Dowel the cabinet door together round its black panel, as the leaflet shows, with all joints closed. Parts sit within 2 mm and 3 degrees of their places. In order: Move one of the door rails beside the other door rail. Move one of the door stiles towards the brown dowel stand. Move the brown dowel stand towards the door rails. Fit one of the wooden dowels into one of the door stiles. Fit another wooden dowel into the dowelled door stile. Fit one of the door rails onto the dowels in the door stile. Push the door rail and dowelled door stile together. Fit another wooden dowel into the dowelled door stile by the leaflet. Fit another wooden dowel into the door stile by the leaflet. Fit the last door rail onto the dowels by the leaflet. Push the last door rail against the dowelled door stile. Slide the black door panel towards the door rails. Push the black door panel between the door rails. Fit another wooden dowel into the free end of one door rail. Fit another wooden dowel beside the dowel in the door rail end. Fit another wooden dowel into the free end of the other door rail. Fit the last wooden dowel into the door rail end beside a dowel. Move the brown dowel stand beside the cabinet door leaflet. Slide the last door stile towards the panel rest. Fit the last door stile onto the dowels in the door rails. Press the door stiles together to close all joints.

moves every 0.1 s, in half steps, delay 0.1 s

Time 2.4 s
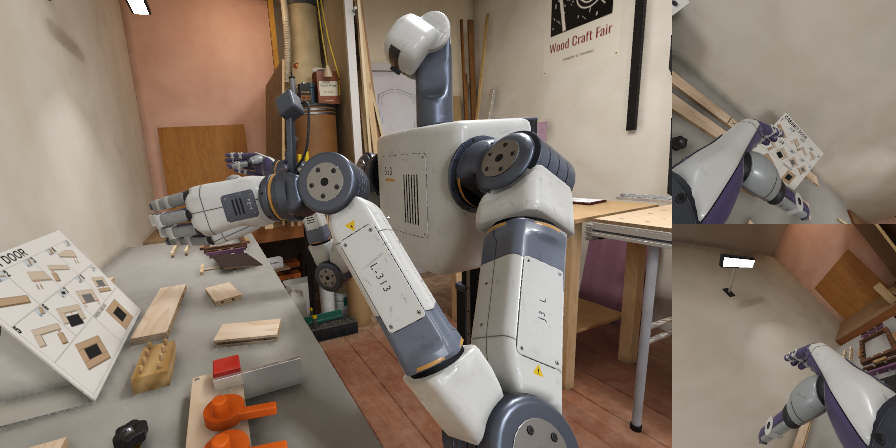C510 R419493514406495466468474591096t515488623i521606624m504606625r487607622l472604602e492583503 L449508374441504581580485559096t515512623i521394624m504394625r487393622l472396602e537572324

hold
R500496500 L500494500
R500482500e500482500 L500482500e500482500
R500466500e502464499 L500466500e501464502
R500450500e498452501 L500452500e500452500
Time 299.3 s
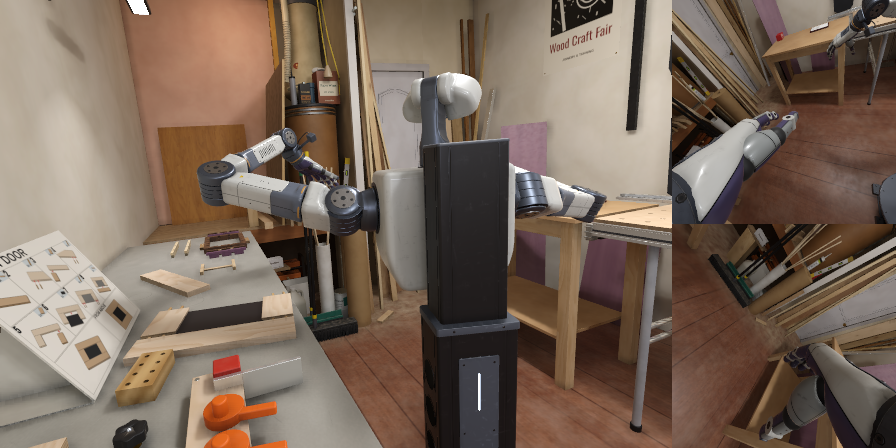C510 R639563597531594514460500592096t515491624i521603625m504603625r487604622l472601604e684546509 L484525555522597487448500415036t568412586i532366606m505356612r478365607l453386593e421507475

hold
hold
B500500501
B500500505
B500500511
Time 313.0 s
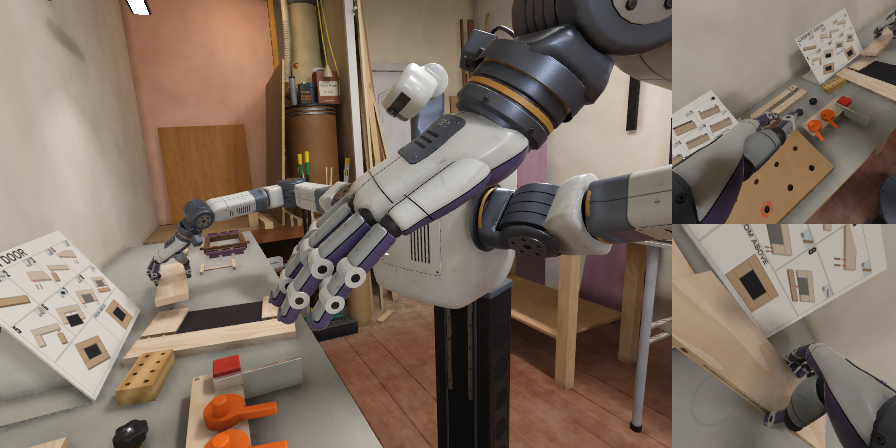C510 R372577499487593533407501462073t515505625i522592625m504593625r487588622l473590609e463520546 L511525316498597526600500508036t568412586i532366606m505356612r478365607l453386593e613507312

R519500497
R506498498
hold
hold
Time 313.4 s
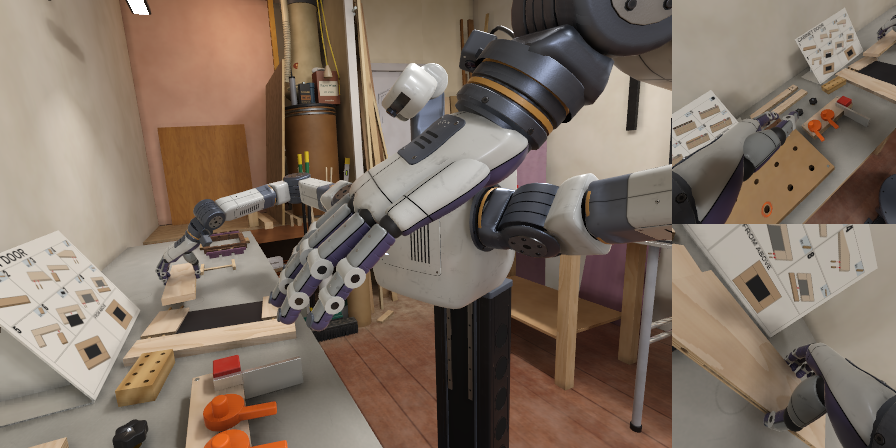C510 R375577499487594532407500464073t515505625i522592625m504593625r487588622l473590609e465519547 L511525316498597526600500508036t568412586i532366606m505356612r478365607l453386593e613507312

hold
hold
R500496500
hold
hold
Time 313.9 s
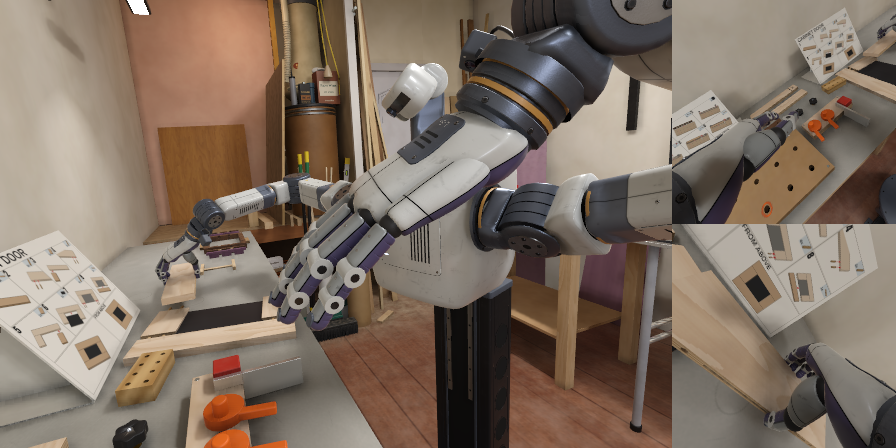C510 R374577499488594532407500464073t515505625i522592625m504593625r487588622l473590609e465519547 L511525316498597525600500508036t568412586i532366606m505356612r478365607l453386593e613507312

hold
B500500496
B500500486
B500500472
B500500457
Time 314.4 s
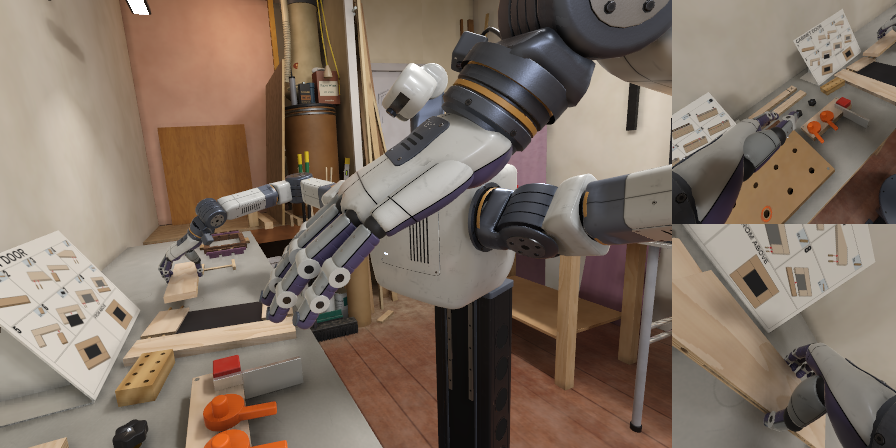C510 R377576506489594533405500468073t515505625i522592625m504593625r487588622l473590609e469519550 L506525318499597526600500504036t568412586i532366606m505356612r478365607l453386593e608507310

B500500445
B500500435
Rt502531497i498480500m501490500 B500500429
B500500425
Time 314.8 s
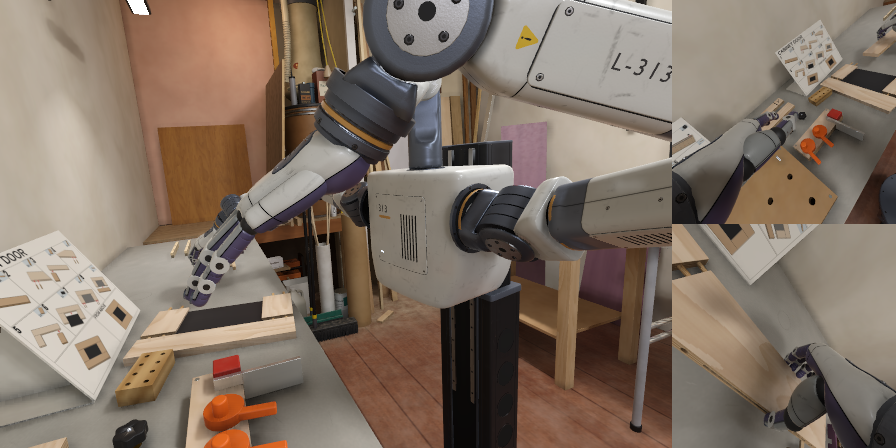C510 R394577543496594534401500488073t515505625i521592625m504593625r487588622l473590609e490519565 L481525332505597525598500483036t568412586i532366606m505356612r478365607l453386593e583507304

B500500425
B500501430
B500501438
B500500448
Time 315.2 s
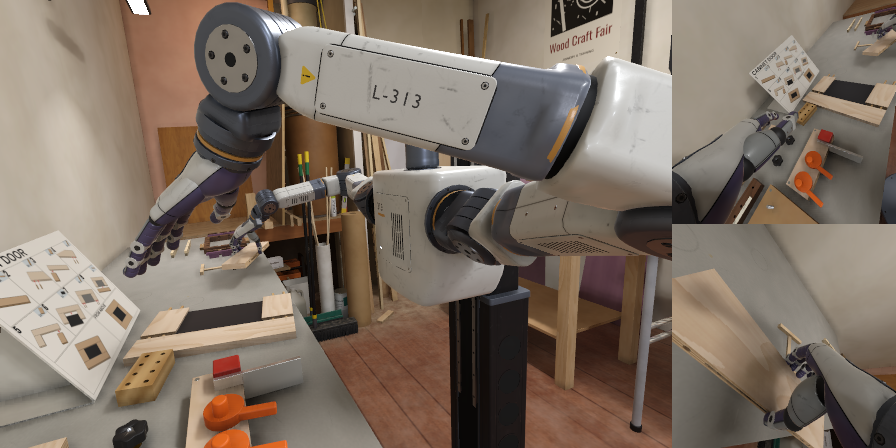C510 R418577573503594534400500508073t515505625i521592625m505593625r487588622l473590609e517519576 L461525350510597524593500463036t568412586i532366606m505356612r478365607l453386593e553507301

B500500461
B500500475
B500500489
hold
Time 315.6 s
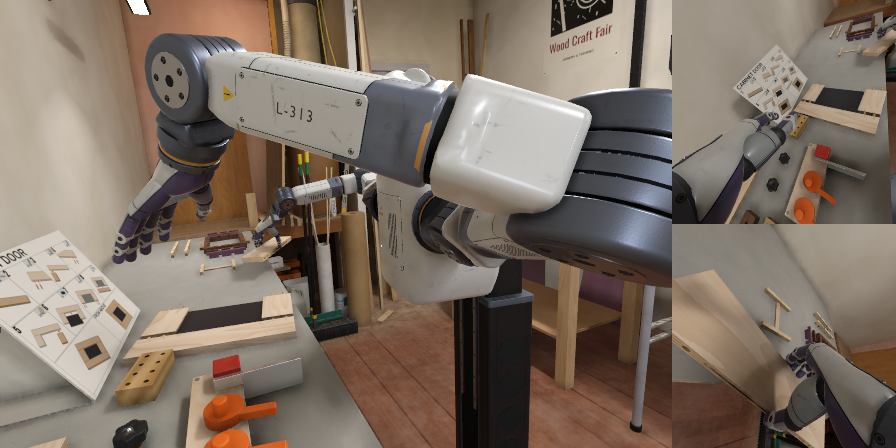C510 R426577582505594534401500515073t515505625i521592625m505593625r487588622l473590609e528519579 L455525356511597523590500457036t568412586i532366606m505356612r478365607l453386593e541507302

hold
R504488471497498495500 B500500499
R511480442493498493500
R514472413488496489500
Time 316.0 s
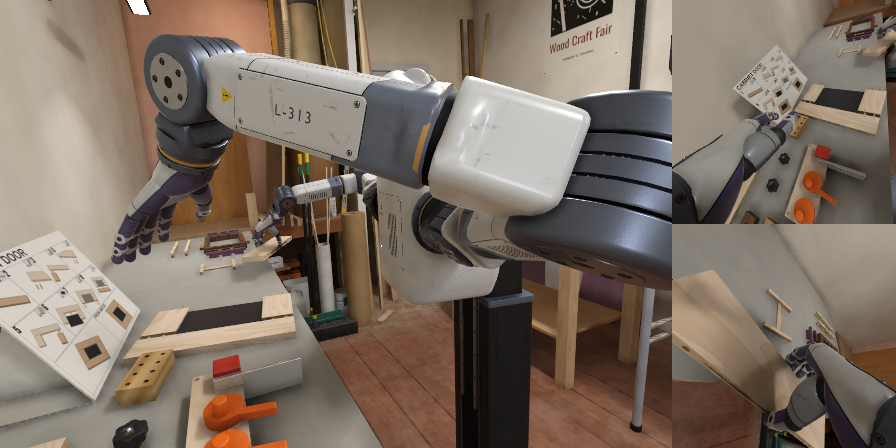C510 R428574575508595531401504514073t515505625i521592625m505593625r487588622l473590609e528520579 L455525356511597523590500457036t568412586i532366606m505356612r478365607l453386593e541507302

R517466400487496487500
R517462392486496486500
R517464392484496487500
R517464392483496485500
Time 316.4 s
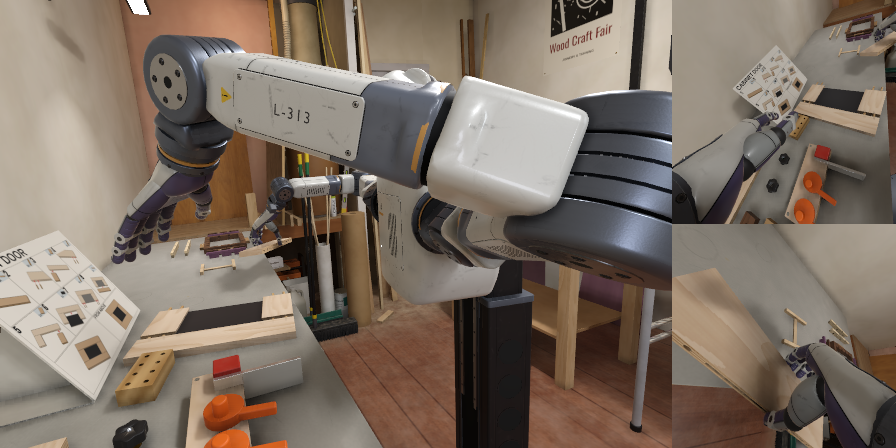C510 R431568552516597521401514509073t515505625i521592625m505593625r487588622l473590609e522523579 L455525356511597523590500457036t568412586i532366606m505356612r478365607l453386593e541507302

R518466394484496484500
R517464392484496484500
R517466390484496484500
R516466391484496484500
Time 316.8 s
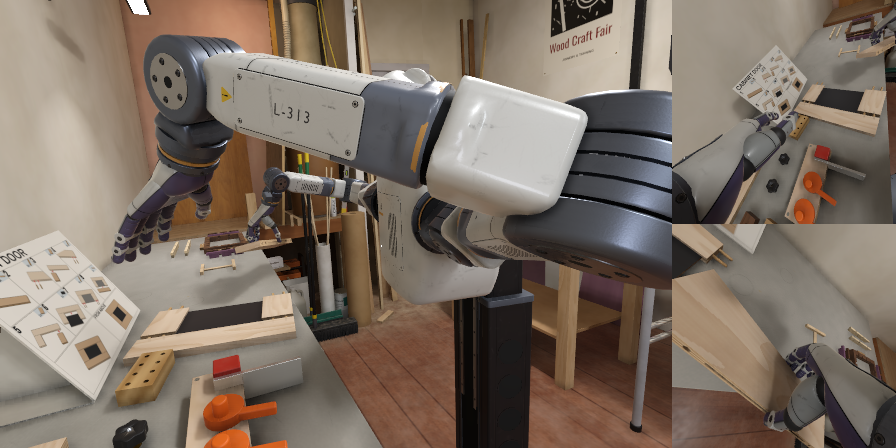C510 R435562533524596512403524505073t515505625i521593625m505593625r487588622l473590609e509530577 L455525356511597523590500457036t568412586i532366606m505356612r478365607l453386593e541507302

R514468389484496484500e411530468
R512470388487500485500
R509472388492504484500e395518445
R505474386496508483500e397498440
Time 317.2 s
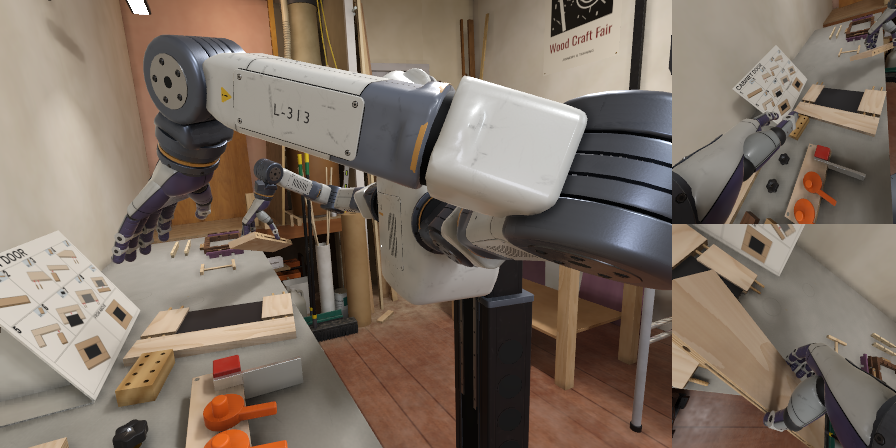C510 R438555508536593503407536503073t515505625i521593625m505593625r487588622l473590609e489536568 L455525356511597523590500457036t568412586i532366606m505356612r478365607l453386593e541507302

R503476387498512482500e406472436 Le500500500
R502478385498514482500e410454431
R501482391499514484500t501530497i500479500m499490500e424450431 Le500500500
R495490410504518488500e438450433
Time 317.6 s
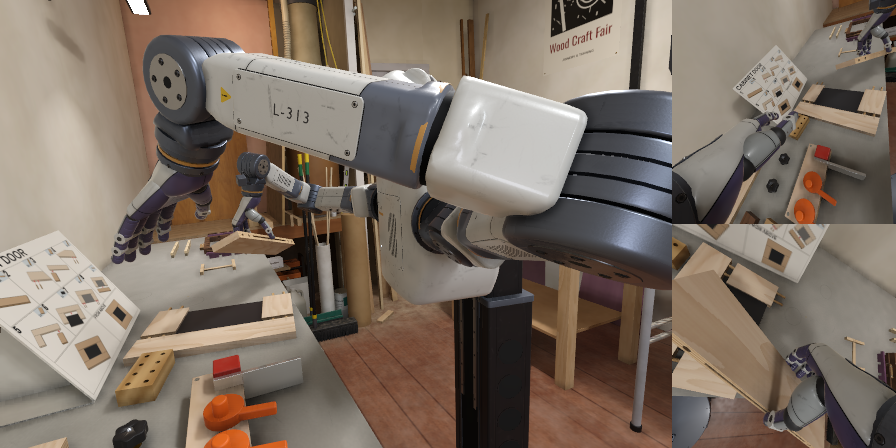C510 R438552487545589499411545510073t515505625i521593625m504593625r487588622l473590609e471528555 L455525356511597523590500457036t568412586i532366606m505356612r478365607l453386593e541507302

R486500432510524491500e449458438
R479508459514528493500e464460450
R475510474517532496500e474454457
R476516485521534498500e480450460
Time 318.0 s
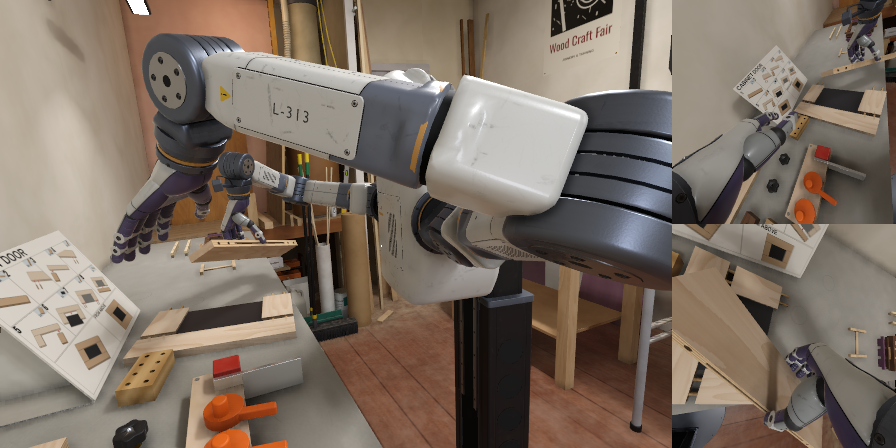C510 R434553477550586498418548532073t515505625i521593625m504593626r487588622l473590609e463519544 L455525356511597523590500457036t568412586i532366606m505356612r478365607l453386593e541507302

R475516488521534498500e483452461
R472520495522532500500e487454463
R471524503520532501500e491456465
R469532518521534505500e497460473
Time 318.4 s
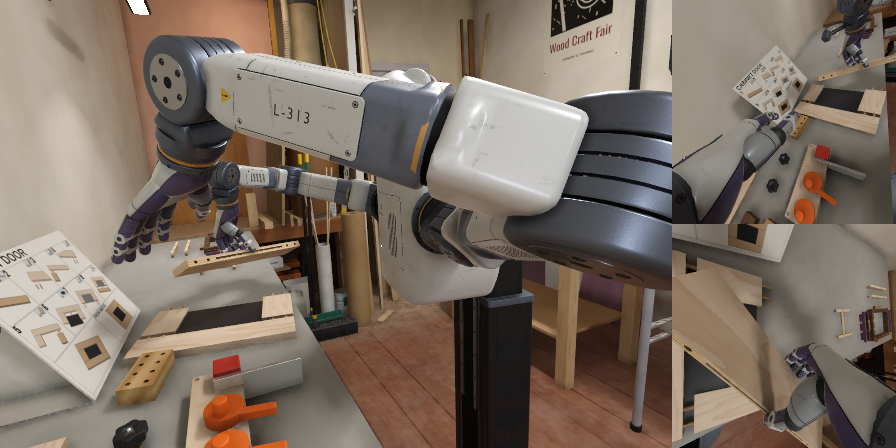C510 R429558476551586499429542557073t515505625i521593625m504593626r487588622l473590609e460510536 L455525356511597523590500457036t568412586i532366606m505356612r478365607l453386593e541507302

R468538531520534508500e500466483
R468542538518532509500e500468483
R469542540518532509500e499472481
R469542540521532510500e494490480
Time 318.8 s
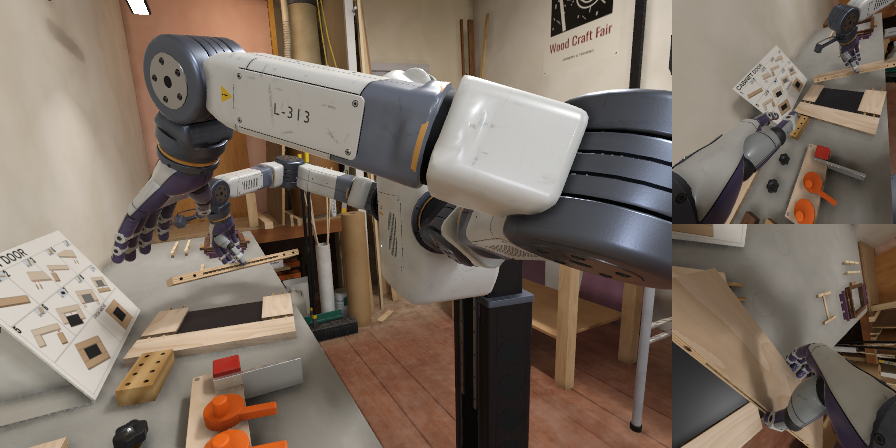C510 R422566483546589500443530577073t515505625i521593625m504593626r487588622l473590609e460503532 L455525356511597523590500457036t568412586i532366606m505356612r478365607l453386593e541507302

R467542541521534510500e489506481
R469544543521534510500e485516481
R469544543521534510500
R469544540521532510500
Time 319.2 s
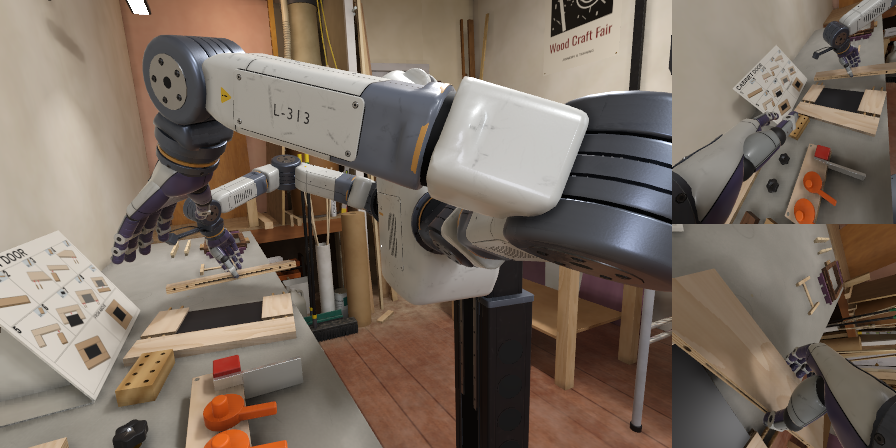C510 R415577493540592503465512593073t515505625i521593625m504593626r487588622l473590609e457506528 L455525356511597523590500457036t568412586i532366606m505356612r478365607l453386593e541507302

R471544539520530508500
R475544531517526508500
R483542518511518505500
R493536507507510503500
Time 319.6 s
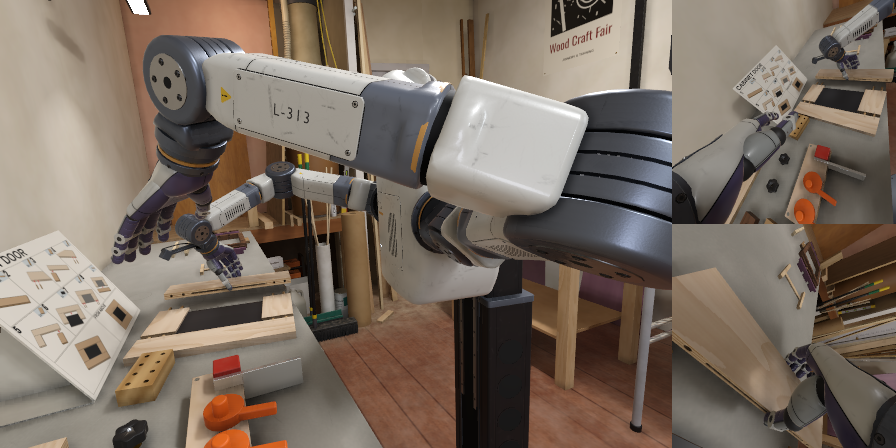C510 R410585498537593506480502598073t515505625i521593625m504593626r487588622l473590609e454512525 L455525356511597523590500457036t568412586i532366606m505356612r478365607l453386593e541507302

R498528501
R501516497
hold
R500498500
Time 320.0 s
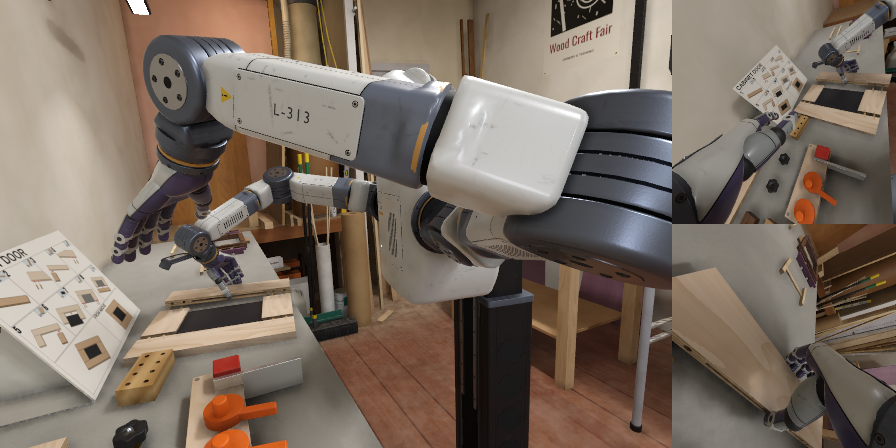C510 R410589498537593507481500598073t515505625i521593625m504593626r487588622l473590609e453514523 L455525356511597523590500457036t568412586i532366606m505356612r478365607l453386593e541507302

hold
hold
hold
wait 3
R499500496
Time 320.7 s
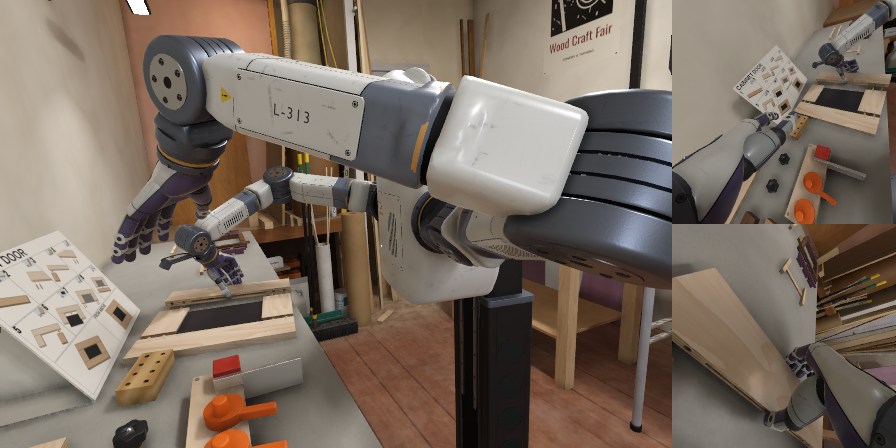C510 R410589498536593507481500598073t515505625i521593625m504593626r487588622l473590609e453514523 L455525356511597523590500457036t568412586i532366606m505356612r478365607l453386593e541507302

R499504491501500497500
R499506491
R499506491501502497500
R500502493
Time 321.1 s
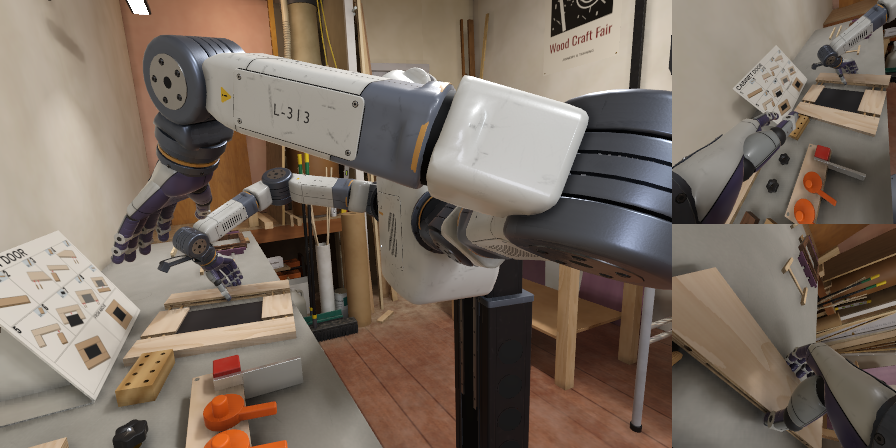C510 R410591497538592507482500598073t515505625i521593625m504593626r487588622l473590609e452516521 L455525356511597523590500457036t568412586i532366606m505356612r478365607l453386593e541507302

R502500492
R503498493
R503498493
R502498492
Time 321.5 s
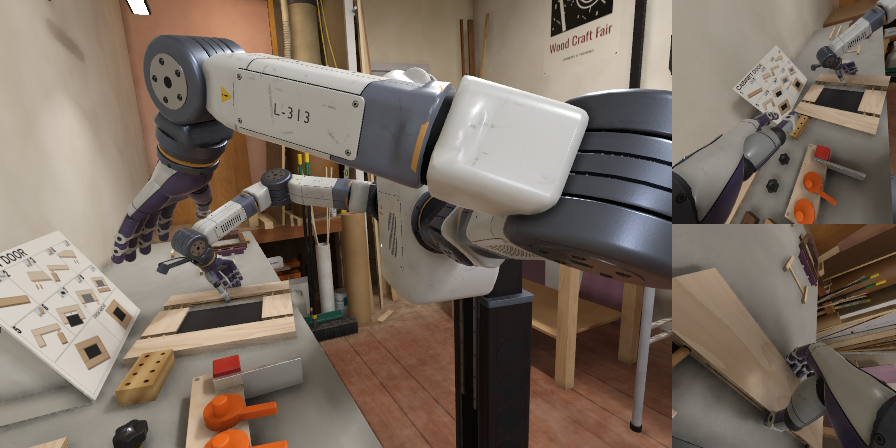C510 R410591495538592507482500598073t515505625i521593625m504593626r487588622l473590609e452516520 L455525356511597523590500457036t568412586i532366606m505356612r478365607l453386593e541507302

R502498492e500492493
R502498492
R503500491t500522498i500484500m500492499
R502500492t500508500i500495501m500497500
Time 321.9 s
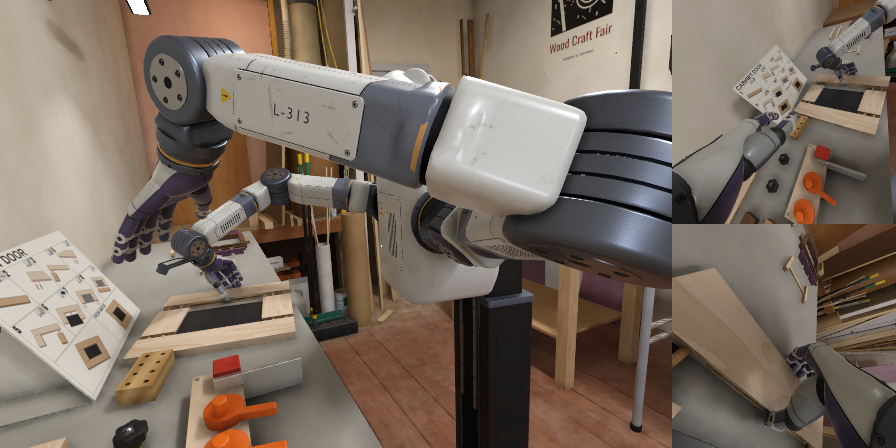C510 R410591494538592507482500598073t515505625i521593625m504594626r487588622l473590609e452515519 L455525356511597523590500457036t568412586i532366606m505356612r478365607l453386593e541507302

Rt500499500i500501500m500501500r500501500l500501500
Rt500496500i500503500m500503500r500503500l500503499
Rt500494500i500504500m500504500r500505500l500505498
R501500497r500505500
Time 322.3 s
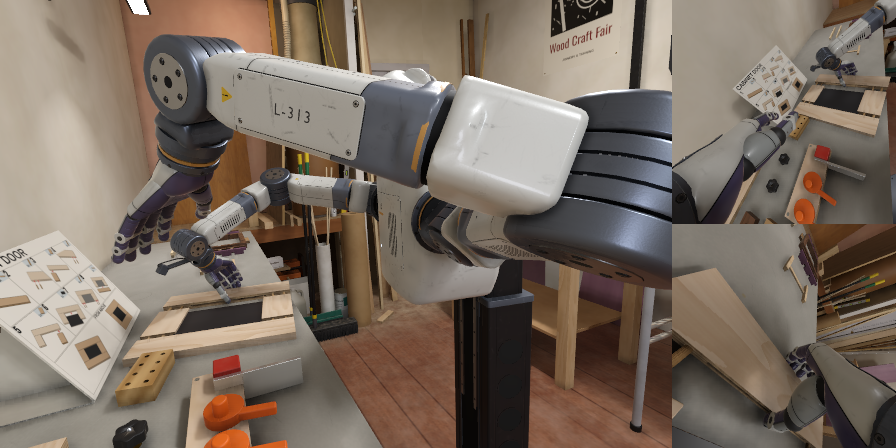C510 R410591493538592507482500598083t515500625i521598625m504598626r487592622l473593608e451515519 L455525356511597523590500457036t568412586i532366606m505356612r478365607l453386593e541507302

hold
Rt500498500i500499500m500499500r500506500l499505498
hold
hold
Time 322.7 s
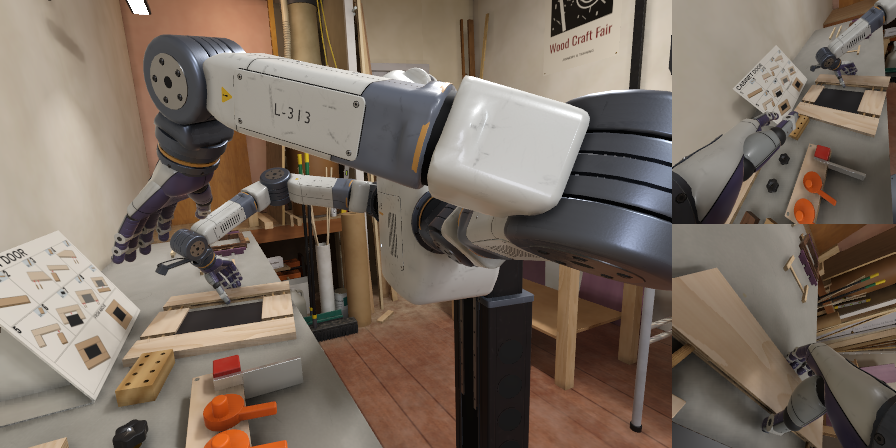C510 R410591493538592507482500598086t515498625i521598625m504599626r487597622l472597606e451515519 L455525356511597523590500457036t568412586i532366606m505356612r478365607l453386593e541507302

Rl500502499
hold
hold
R499502498
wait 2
R502500499
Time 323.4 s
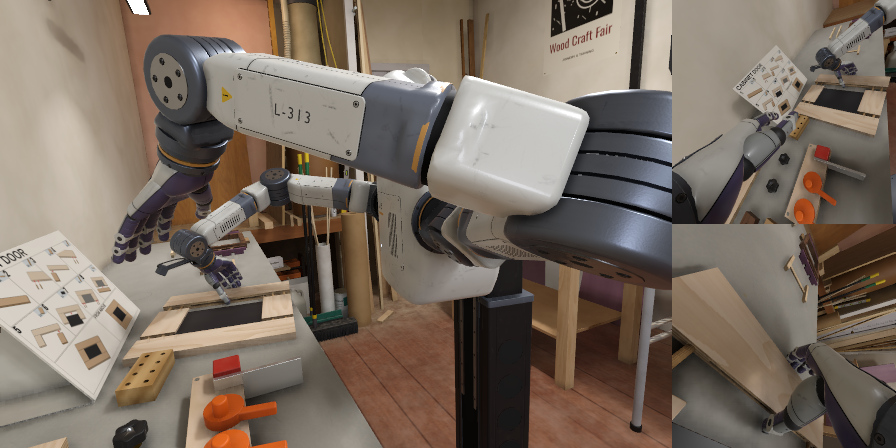C510 R410591493538592507482500598086t515497625i521599625m504599626r487598622l472598606e451515519 L455525356511597523590500457036t568412586i532366606m505356612r478365607l453386593e541507302

hold
R500486500
R500460500
R500446500
R500454500
R500472500t500499500
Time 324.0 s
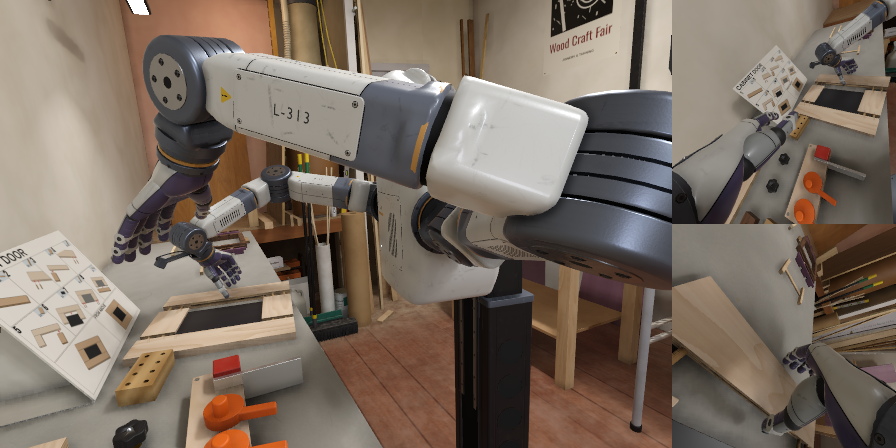C510 R410584493538592507482500598086t515497625i521598625m504598626r487598622l472598606e452511520 L455525356511597523590500457036t568412586i532366606m505356612r478365607l453386593e541507302

R500486500t500498500r500501500
hold
hold
hold
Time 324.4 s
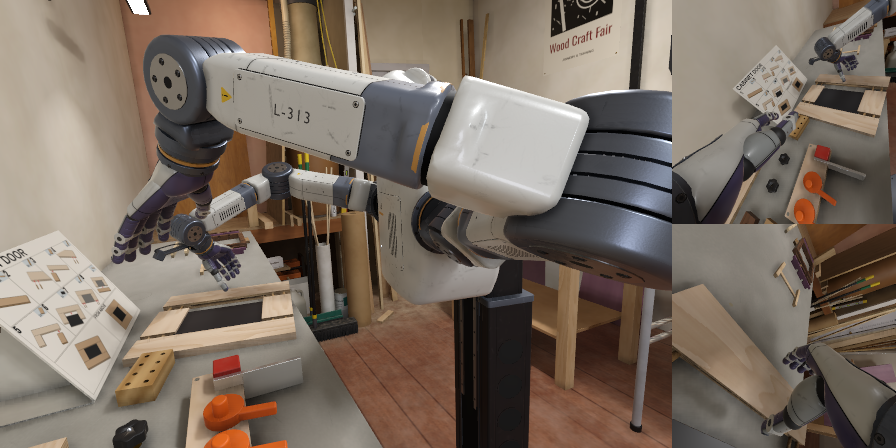C510 R411581493538592507482500598088t515495625i521598625m504598626r487599622l472598606e453511520 L455525356511597523590500457036t568412586i532366606m505356612r478365607l453386593e541507302

Ri499501500
Rt500498499i498503500m500486498r500493500l500499500
Rt500495499i496505499m501459482r501468493l502481504
Rt500493499i495506499m502452463r502448471l506452493
Rt500494499m502464453r503452449l507444467
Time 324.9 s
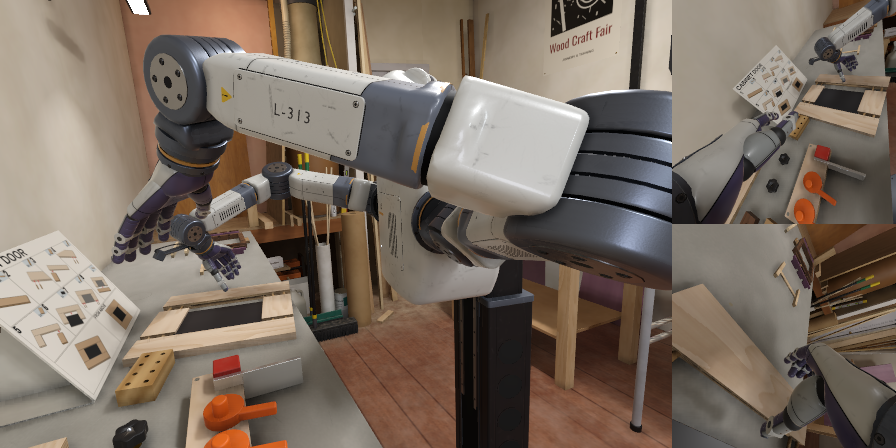C510 R411581493538592507482500598074t515489623i517604624m505552598r487554604l476560606e453511520 L455525356511597523590500457036t568412586i532366606m505356612r478365607l453386593e541507302

Rr503475457l504465451
Rl502490465
Rl500502484
Rr500500498
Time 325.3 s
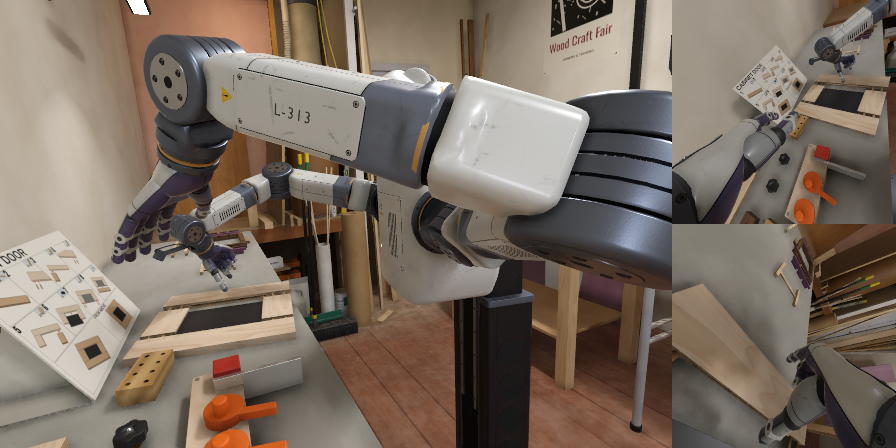C510 R411581493538592507482500598072t515488623i516605624m506543575r490540570l479538563e453511520 L455525356511597523590500457036t568412586i532366606m505356612r478365607l453386593e541507302

Rr500500498l500501497
Rr500500498
Rr500500498
Rr500500498 Lt506511507i497504504m500510507r500502502
Lt501542527i490513511m499546515r503525513l502510506
Lt477574537i488523515m499587494r508573506l511541512
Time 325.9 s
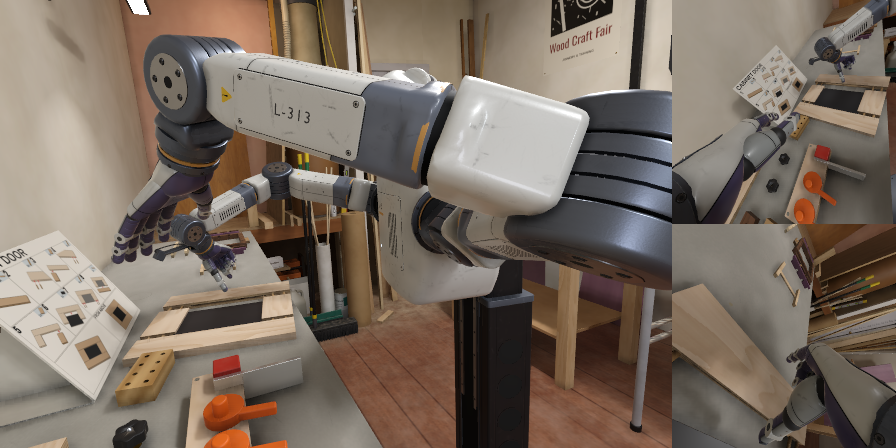C510 R411581493538592507482500598072t515488623i516605624m506543575r490540567l479539560e453511520 L455525356511597523590500457039t574426596i528370610m505372622r479371611l454388595e541507302

Lt448579530i489524514m500582462r511589469l523569490
Lt448559512i492516508m502549449r508562449l522561465
Lt470530500r504522458l520528457
Lt489515496
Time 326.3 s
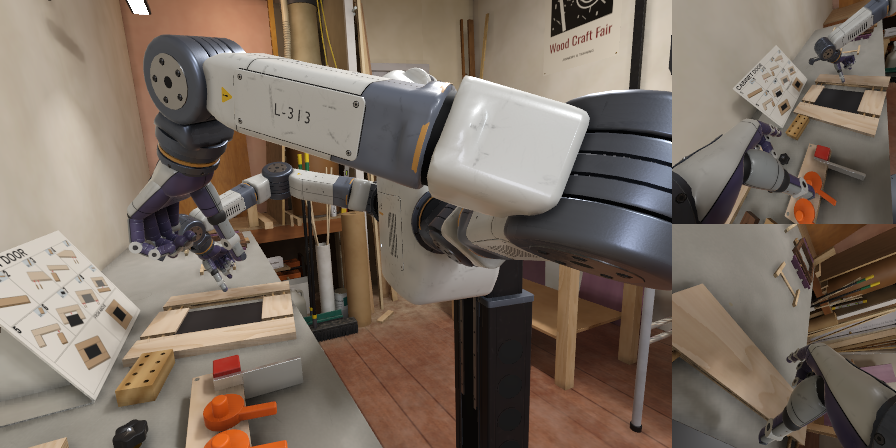C510 R411581493538592507482500598072t515488623i516605624m506543575r490540567l479539560e453511520 L455525356511597523590500457066t521506625i516394624m506456578r490459573l479461569e541507302

Lt494507498m500501496l500500492
Lr500500496l500500497
hold
hold
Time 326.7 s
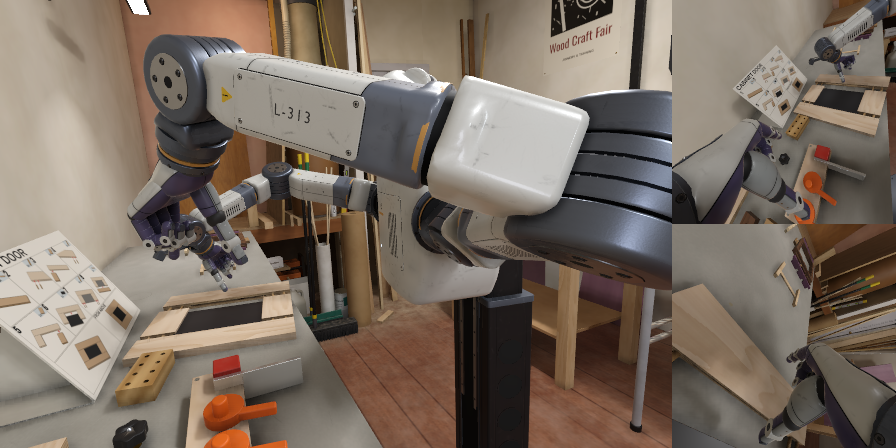C510 R411581493538592507482500598072t515488623i516605624m506543575r490540567l479539560e453511520 L455525356511597523590500457071t515512623i516396624m506456574r490460567l478461560e541507302

hold
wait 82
R499502506493486504500t500508502i499492502 L491520518500494500500t500491501i500505501
R499504510488472508500t500517502i499482502 L480542538502488499500t500483501i500512501
R500504514485466510500 L471562558502482499500i500512501
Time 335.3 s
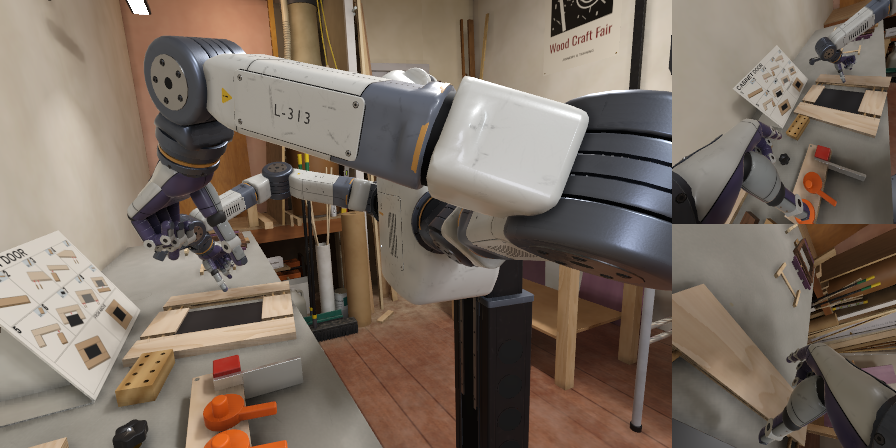C510 R410581494536593507476502597065t515492624i515601625m506543575r490540567l479539560e454510524 L454528358510597524592500460064t515507624i516400626m506457574r490460566l478461559e540507302

R500504514483466511500t500511500i500489500e526486553 L468570567503480501500t500487500i500508499
R500502514483466511500t500508499i500491499e529486553 L466576571503478501500t500486500i499509499
R500502514485466510500t500510500i500490500 L465576570504476499500t500485500i499510499
R500504514485468510500t500510500i500489500 L466576571506476501500t500487500i500512500e449476520
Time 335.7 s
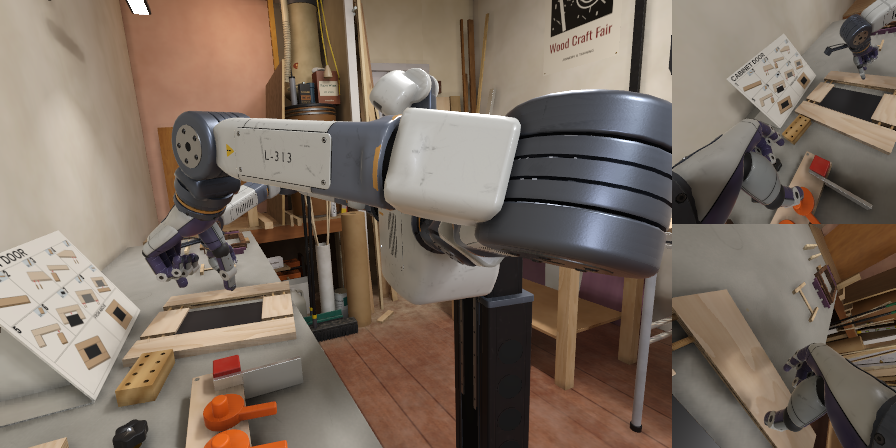C510 R410582496528596504453510588040t515508625i515583625m506543575r490540567l479539560e460508535 L447542372507596527596500473038t515488624i515414625m506457574r490460566l478461559e533505305

R499504513483468511500t500511500i500493500 L464578572504478502500t500492500i500512500
R500504514483466511500t500509500i500494500 L464578572503478501500t500499500i500505500
R500504514485466510500t500500499i500495499m500500499r500500499 L464578572504476499500t501488498i501513498m500500498r500500497l501500498
R500504514485466510500t501510498i502484497m500500497r500500498l500500498 L463578571504476499500t500499500i500503500m501500500r500500499l501500500
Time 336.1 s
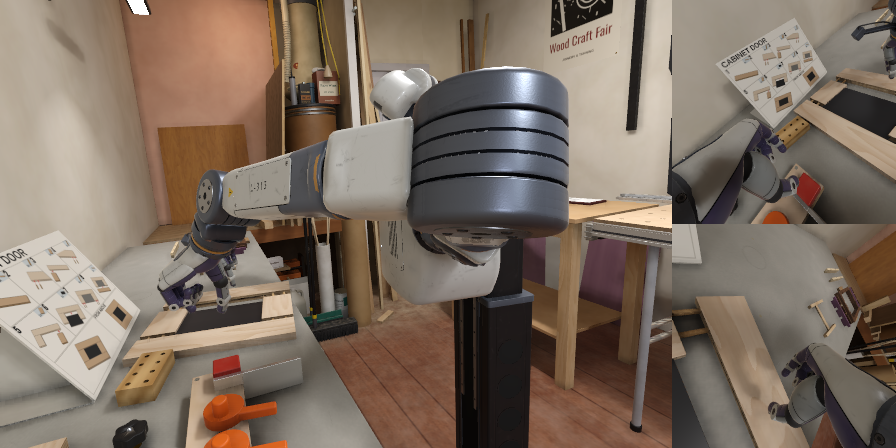C510 R410583500519598499430515570023t515520625i515573625m506543574r490540567l479539560e467509546 L439560388503595530600500491021t515477624i515427625m506457573r490460566l478461559e518500311

R499502513483466511500t501503499i501496499m500501500r500500499l500500499 L465578570503476501500t501488497i502514497m500500499r500500498l501500499
R499502513483468511500t501514498i501489498m500500499r500501498l500500498 L465576570503476501500t500503501i500499501m500500502r500500501l500500501
R500504514483468511500t500498501i499507502m500500502r500500501l500500501 L466574571504476502500t499504501i499497501l500500501e407526558
R500504514485466510500r500500501 L465574570504478502500t499507502e410536560
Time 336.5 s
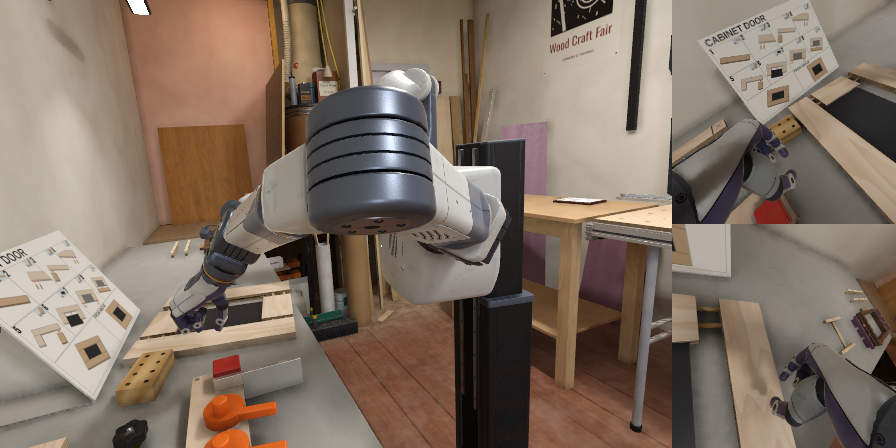C510 R409584501514599493417515553010t516528623i516563624m506543573r490540565l478539558e476513557 L433574401499595532600500506012t516472623i516434624m506457574r490460565l479461559e499503322

R498504516485466510500 L468570563503480501500e421542558
R498504516483468511500 L478562546503484501500e443544544
R500506514483468511500 L487554528e463538527
R500506514483466511500 L495536518
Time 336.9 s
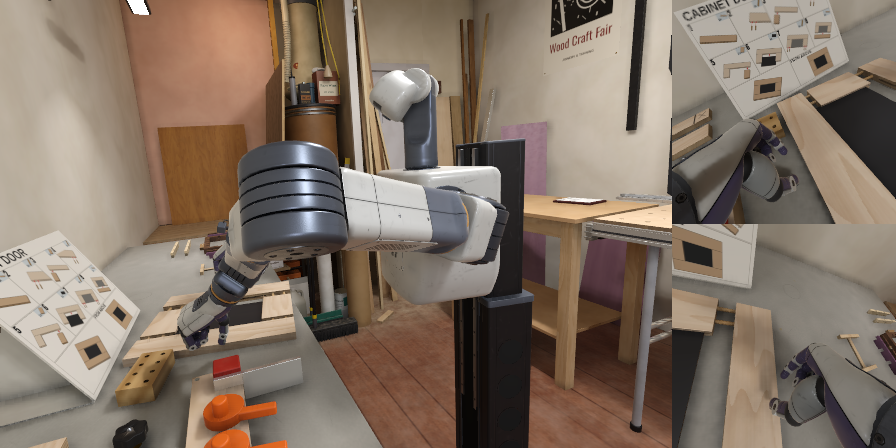C510 R409585504509598485406513530019t515523624i515571626m506543574r490540566l478539559e485518565 L427588412494594534598500518020t515478625i515429625m506457575r490460566l479461559e487511331

R500504514482466510500 L497522514500498500500
R498504516484466508500 L498510508
R498506516485468510500
R499506513483466511500
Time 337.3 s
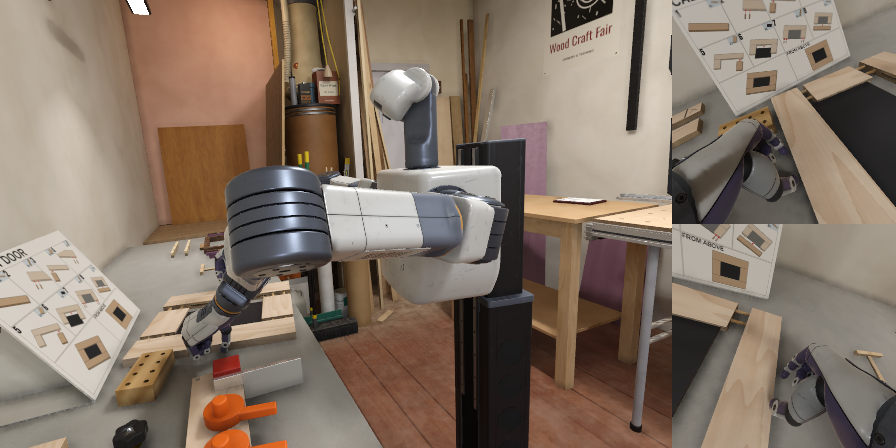C510 R409585507508597476401509505020t515523624i515571626m506543574r490540566l478539559e494523571 L426592415494594534598500519020t515478625i515429625m506457575r490460566l479461559e484514333

R501508512483468511500
R498516511487474509500
R497524507491482508500
R500528500495490503500
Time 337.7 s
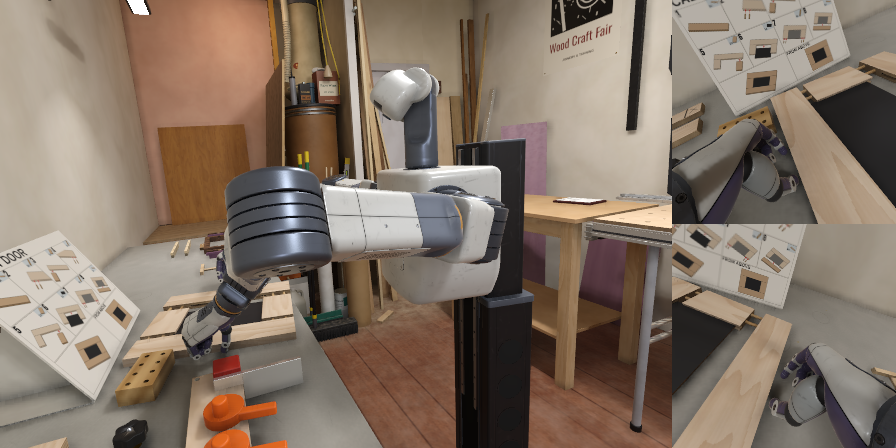C510 R408589509506594467401500483020t515523624i515571626m506543574r490540566l478539559e497526573 L426592415494594534598500519020t515478625i515429625m506457575r490460566l479461559e484514333

R503522491
R502514489 L499500503
R502506492 L499500506
R502502492 L497500507
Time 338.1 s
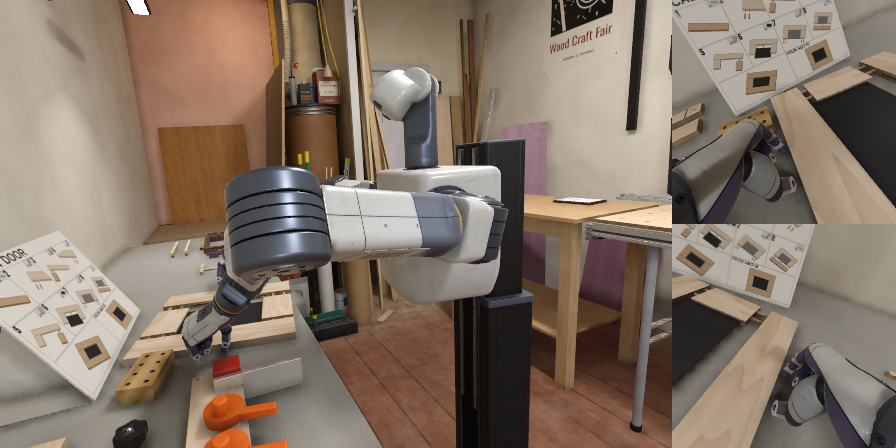C510 R409592507506594466402500481020t515523624i515571626m506543574r490540566l478539559e496526572 L426592415494594534598500519020t515478625i515429625m506457575r490460566l479461559e484514333

R503500491 L498500508
R502500489t500499500 L498500511
R502500489 L498500516
L497500524t502500500
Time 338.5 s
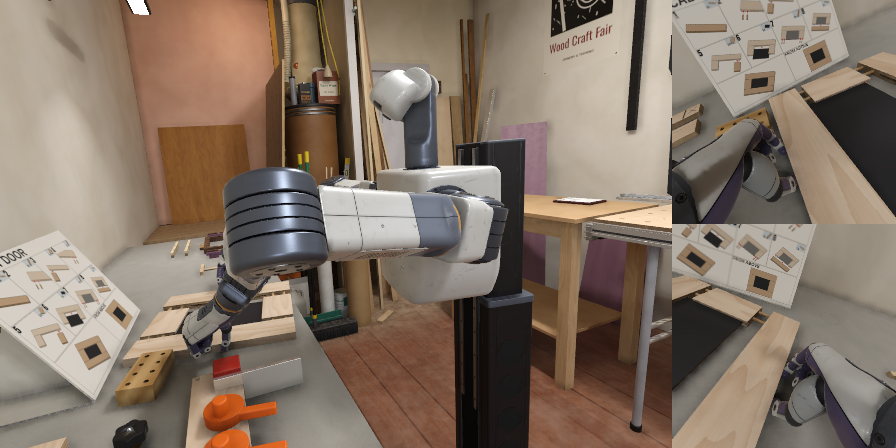C510 R409592506506594467402500482020t514523624i514571626m506543574r490540566l478539559e496526572 L426592417493594533598500520020t513478625i514429625m506457575r490460566l479461559e483514335

R503502493 L496500534i501499500
R502502496i501500500 L494500545t504500500
R502502499t503499501 L495500554t505501500e477498535
R502502499e499496498 L495500561t506502500
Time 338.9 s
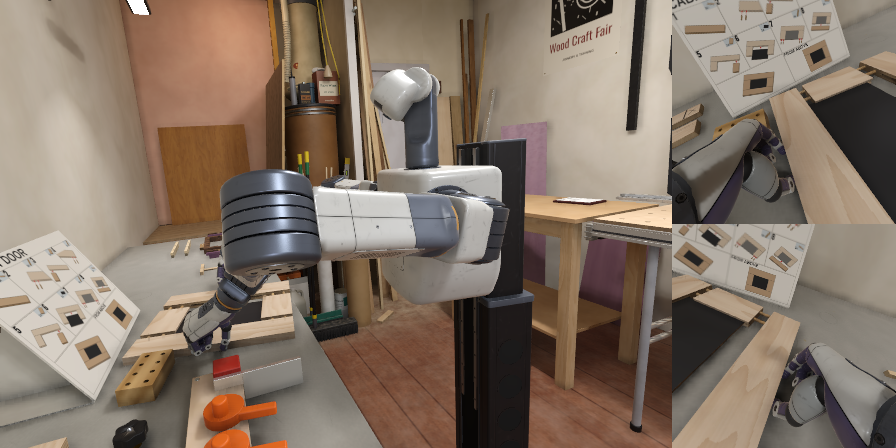C510 R409592508506594468401500483019t513523624i514572625m506543574r490540566l478539559e497526573 L425592420493595532598500522019t511475624i514427625m506457575r490460566l479461559e480514339

R503502498t504498501i502499500 L496500563t507503500i502502500
R504502495 L498500564t509504501
R504502492t505496501 L498500564t506500501i502504500m500500499
R503502491 L500500560t506495500i502509499m500500497r500500498l500500499
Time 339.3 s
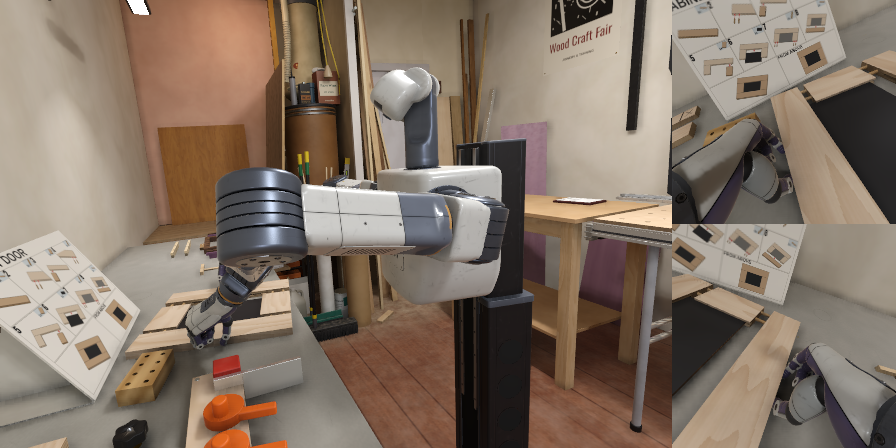C510 R408591513505595468401500484019t512524624i514573625m506543574r490540566l478539559e499526573 L424592425492595531597500523018t510475623i514426625m506457575r490460566l479461559e477514345

R504502488t506495501i503497500 L500500558t506490499i503515498r500500497l500500497
R503502483t507495500 L501500552t506490498m500500497l501500497
R504502478i503496499 L504500548t507493499m500500497r500500497
Ri503496500 Lt507497500i503514498m500500497r500500497l501499498
